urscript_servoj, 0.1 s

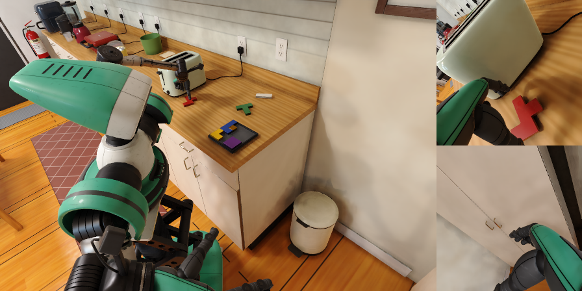R joints 24 44 54 141 -106 104 -87, 361 -350 329, 65 68 -36, 69 -72 -12, 96, tips 15 -12 123, 21 106 124, 4 106 125, -13 107 122, -28 104 102. L joints 58 142 -81 115 71 -65 101, 101 702 63, 0 1 -100, 38 -92 -1, 96, tips 15 12 123, 24 -105 124, 7 -105 125, -10 -40 66, -21 -40 59. Torso joints 249. Base. Camera 380 -525 737, -9 75 -66, 99 2 -11
servoj([0.4111, 0.7674, 0.9426, 2.4676, -1.8549, 1.8202, -1.5252]) # right
rq_move(0) # right
set_thumb([0.015, -0.012, 0.123]) # right
set_index([0.021, 0.106, 0.124]) # right
set_middle([0.004, 0.106, 0.125]) # right
set_ring([-0.013, 0.107, 0.122]) # right
set_little([-0.028, 0.104, 0.102]) # right
servoj([1.0107, 2.4808, -1.4092, 2.0000, 1.2376, -1.1311, 1.7594]) # left
rq_move(0) # left
set_thumb([0.015, 0.012, 0.123]) # left
set_index([0.024, -0.105, 0.124]) # left
set_middle([0.007, -0.105, 0.125]) # left
set_ring([-0.010, -0.040, 0.066]) # left
set_little([-0.021, -0.040, 0.059]) # left
set_torso([0.249])
set_base([0.000, 0.000, 0.0000])

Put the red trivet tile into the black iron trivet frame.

servoj([1.0100, 2.4695, -1.4214, 1.9928, 1.2291, -1.1226, 1.7646]) # left
set_index([0.024, -0.105, 0.125]) # left
set_ring([-0.010, -0.041, 0.065]) # left
set_base([0.000, 0.000, 0.0001])
